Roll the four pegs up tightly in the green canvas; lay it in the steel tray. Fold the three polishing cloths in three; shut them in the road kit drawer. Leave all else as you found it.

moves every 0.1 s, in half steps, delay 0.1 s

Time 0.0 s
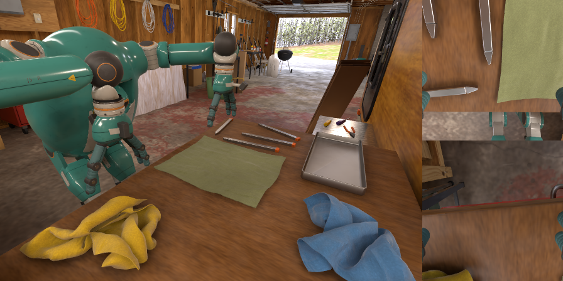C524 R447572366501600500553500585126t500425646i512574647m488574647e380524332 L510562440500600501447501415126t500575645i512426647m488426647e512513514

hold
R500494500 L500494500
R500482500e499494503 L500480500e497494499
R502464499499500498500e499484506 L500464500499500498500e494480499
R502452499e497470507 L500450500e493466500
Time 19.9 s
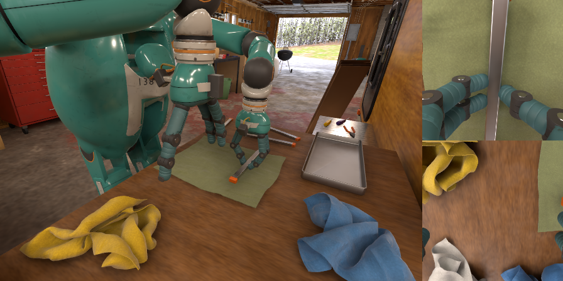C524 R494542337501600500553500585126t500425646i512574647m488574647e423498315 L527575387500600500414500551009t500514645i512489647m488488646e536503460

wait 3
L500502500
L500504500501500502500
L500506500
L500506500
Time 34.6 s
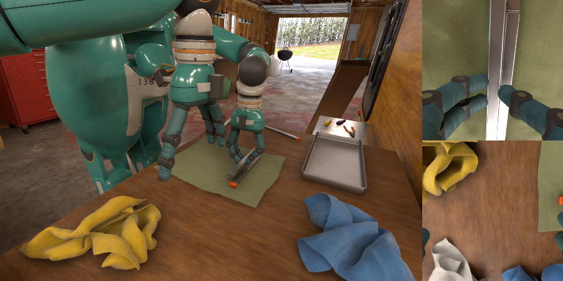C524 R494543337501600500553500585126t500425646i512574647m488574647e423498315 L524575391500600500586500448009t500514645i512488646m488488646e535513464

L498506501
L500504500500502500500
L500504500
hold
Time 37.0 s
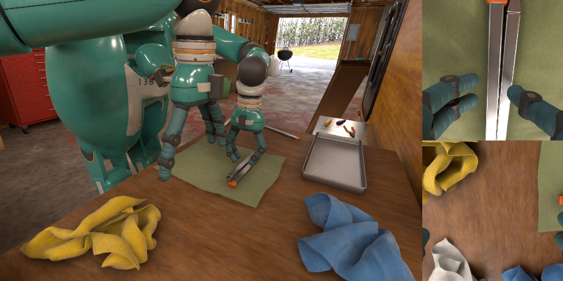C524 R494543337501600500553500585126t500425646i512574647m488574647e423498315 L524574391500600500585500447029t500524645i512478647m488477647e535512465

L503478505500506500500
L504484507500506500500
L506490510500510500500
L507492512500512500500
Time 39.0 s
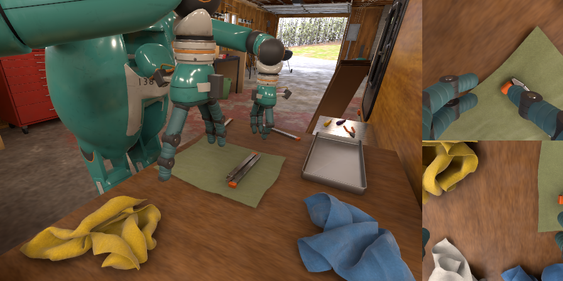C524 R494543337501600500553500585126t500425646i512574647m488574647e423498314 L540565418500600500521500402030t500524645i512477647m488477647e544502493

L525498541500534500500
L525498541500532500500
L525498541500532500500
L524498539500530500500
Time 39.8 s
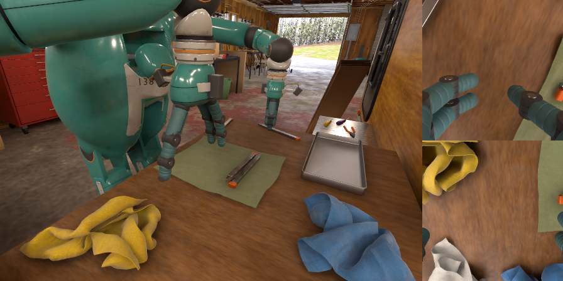C524 R494543337501600500553500585126t500425646i512574647m488574647e423498314 L551564435500600500473500404030t500524645i512477647m488477647e543497510

L530504545500534500500
L530506548500536500500
L531506549499536498500
L532508548500534500500
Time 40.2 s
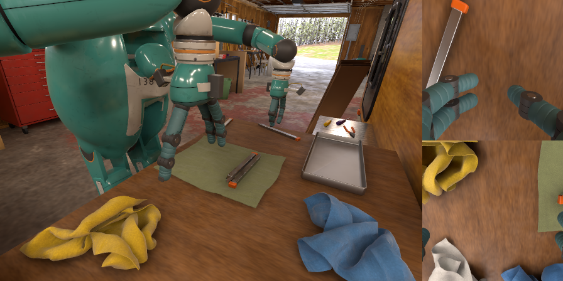C524 R494543337501600500553500585126t500425646i512574647m488574647e423498315 L558565446500600500447500415030t500524645i512477647m488477647e541494518

L532510548500532500500
L527510544502530499500
L524510539502528499500e492488521
L522512531500524500500
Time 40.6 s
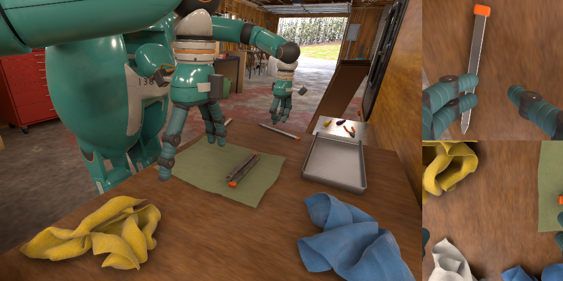C524 R494543337501600500553500585126t500425646i512574647m488574647e423498315 L564567456500600500428500430030t500524645i512477647m488477647e538493524

L515512521500516500500
L509516515500508500500
L505522508500504500500
L502528503
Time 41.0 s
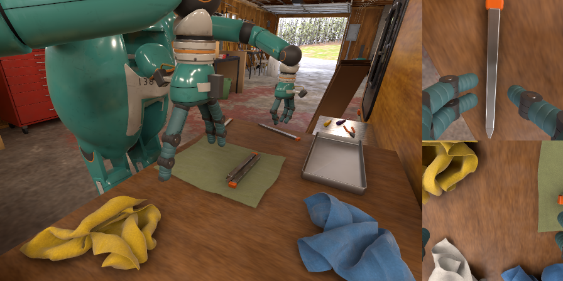C524 R494543337501600500553500585126t500425646i512574647m488574647e423498314 L568569461500600500420500440030t500524645i512477647m488477647e537492527

L500528500
L500524500
L500514500
L500506500
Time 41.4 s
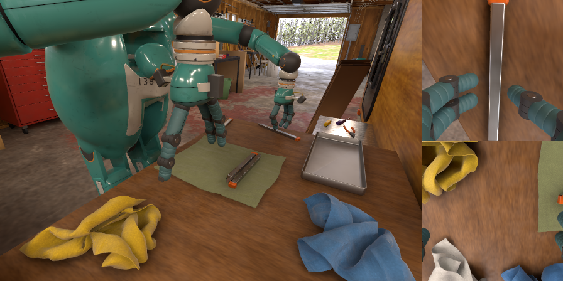C524 R494543337501600500553500585126t500425646i512574647m488574647e423498314 L568576462500600500419500441030t500524645i512477647m488477647e537495526

hold
hold
R503500505500494500500t500504500i500496500m500496500
R504500510500488500500t500512500i500488500m500488500
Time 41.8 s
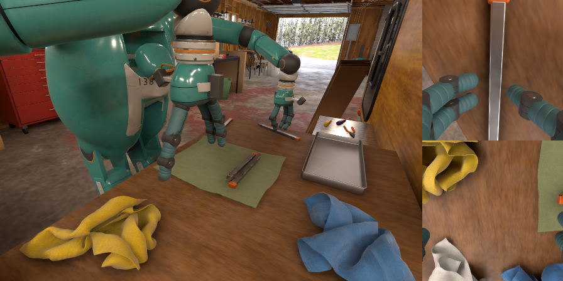C524 R494542337501600500552500585126t500425646i512573647m488573647e423498314 L568576462500600500419500441030t500524645i512477647m488477647e537495526

R506502513500484500500
R507502515500480500500t500510499i500490499m500490499
R509504515500478500500t500507499i500489499m500489499 L500502500
R509504518500478500500t500506500i500489500m500489500
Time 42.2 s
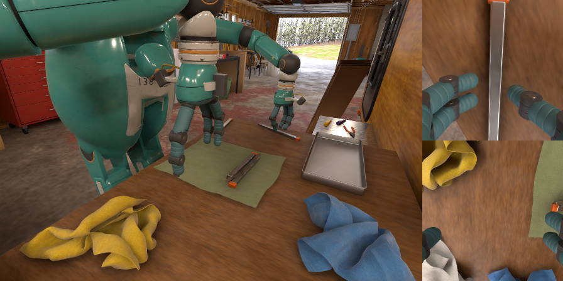C524 R495543340501600500541500591104t500439646i512559647m488559647e425499315 L568576462500600500419500441030t500524645i512477647m488477647e537495526

R510506520500476500500t500506500i500488500m500488500
R511506521500474500500t500506500i500487500m500487500 L499502498
R511506521500472500500t500508500i500488500m500488500
R512506523500470500500t500508500i500488500m500488500 L500502500
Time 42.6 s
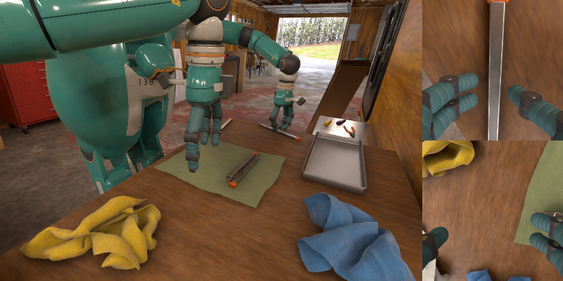C524 R498544344501600500523500597081t500446645i512544646m488544646e428500316 L568577462500600500419500441030t500524645i512477647m488477647e537496526

R513508525500470500500t500509500i500488500m500488500 L500502500
R513510525500470500500t500509500i500488500m500488500 L498504501
R513510525500468500500t500509500i500488500m500488500
R513510525500468500500t500511500i500495500m500495500 L500502500
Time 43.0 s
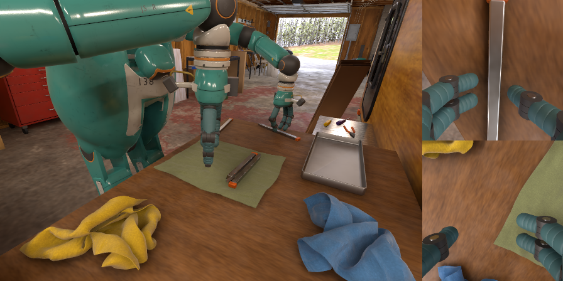C524 R500546350501600500500500600056t500457646i512530647m488530647e433501318 L568578462500600500419500441030t500524645i512477647m488477647e537496526

R514512527500468500500t500512500i500495500m500495500
R514512527500468500500t500512500i500497500m500497500 L500502500
R515512528500466500500t500502500i500499500m500499500 L500504500
R515514528500466500500t500507498i500492498m500492498
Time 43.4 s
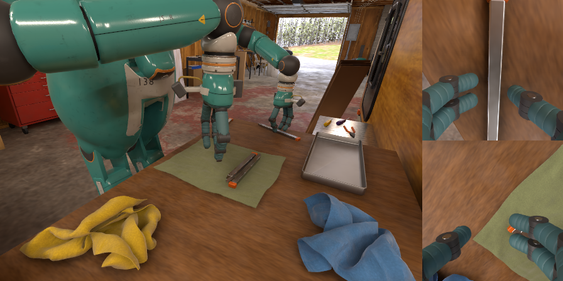C524 R503548356500600500475500597037t500470646i512524647m488524647e437502321 L568578462500600500419500441030t500524645i512477647m488477647e537496526

R512516528500468500500t500504500i500499500m500499500 L499502498
R512516528502468499500 L499502498
R515518528502468499500t500503500i500499500m500499500
R514520527500470500500t500512497i500491498m500491498 L500502500
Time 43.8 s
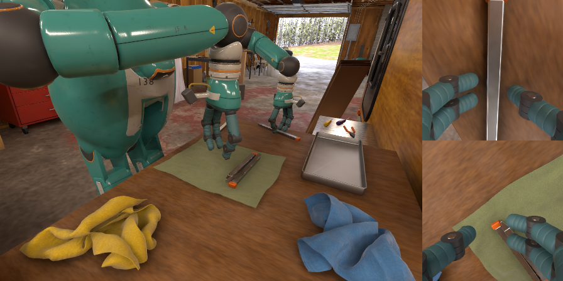C524 R507552362501600500451500587031t500474645i512522646m488522646e442504323 L568578462500600500419500441030t500524645i512477647m488477647e537496526

R514520527500470500500t500501500i500501500m500501500 L500504500
R513520525500470500500
R515520524500472500500
R515522524500474500500 L500502500
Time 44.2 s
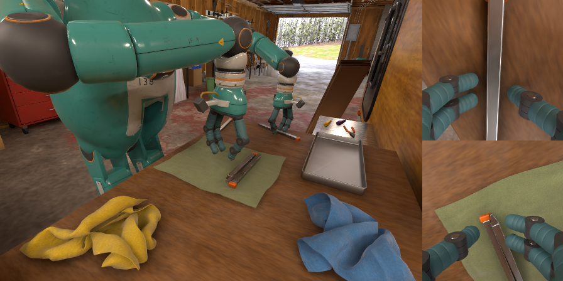C524 R510556367500600500433500574027t500477645i512521646m488521646e446506327 L568579462500600500419500441030t500524645i512477647m488477647e537497526

R512524523500476500500
R511524521500478500500
R512524519500480500500
R512530519500482500500
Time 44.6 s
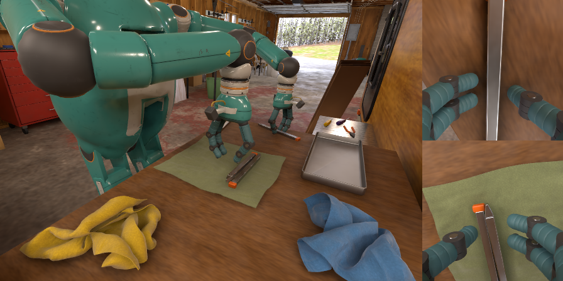C524 R512562372500600500421500561030t500476645i512523646m488523646e450508330 L568579462500600500419500441030t500524645i512477647m488477647e537497526

R511548517500484500500 L500502500
R508560516500486500500
R503542508
R501514502
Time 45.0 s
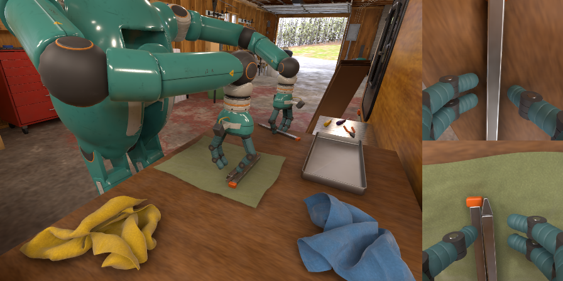C524 R515572376499600500414500551030t500476645i512523646m488523646e452512334 L568579462500600500419500441030t500524645i512477647m488477647e537497526

hold
R500500500
hold
R501504502
R503508501
R504510502
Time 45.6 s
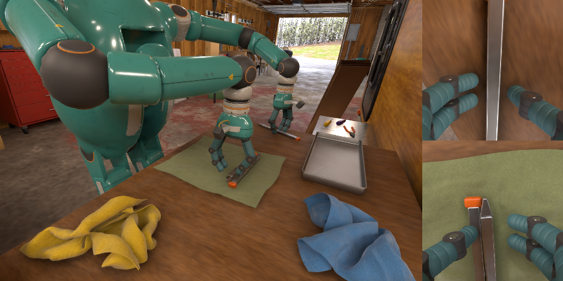C524 R515573376500600500414500552030t500476645i512523646m488523646e452513335 L568579462500600500419500441030t500524645i512477647m488477647e537497526

R504512502
R504510502
R503508501
R503504501
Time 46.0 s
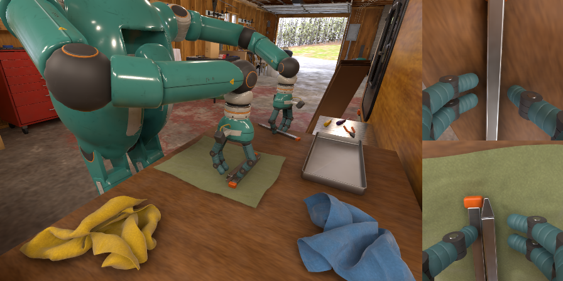C524 R515575376500600500414500552030t500476645i512523646m488523646e453514336 L568579462500600500419500441030t500524645i512477647m488477647e537497526

hold
hold
R498502501t500499501 Lt500496500i500504500m500504500
R497502502 Li500505500m500505500
R495504503 Lt500496500i500505500m500505500
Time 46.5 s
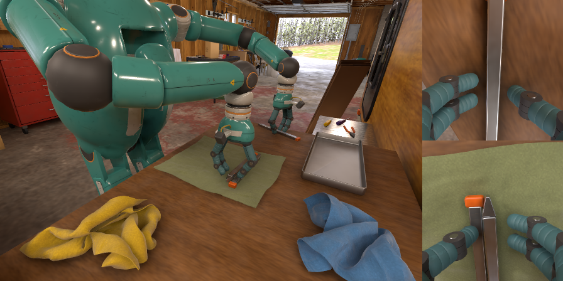C524 R516576376500600500414500552029t500477645i512523646m488523646e453514336 L568579462500600500419500441028t500523645i512478647m488478647e537497525

R495504503 Lt500496500i500505500m500505500
R493504504 Lt500496500i500505500m500505500
R492504503 Lt500496500i500505500m500505500
R492504503 Lt500496500i500505500m500505500
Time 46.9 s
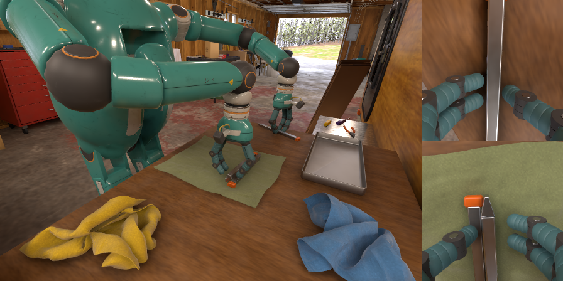C524 R515575377500600499414501552030t500476646i512523646m488523646e453515336 L568579462500600500419500441017t500518645i512484647m488484647e537497526

R494504501 Lt500496500i500505500m500505500
R494504501 Lt500501500i500501500m500505500
Lt500497499i500503499m500502499
R498500501 Lt500491496i500507497m500506497
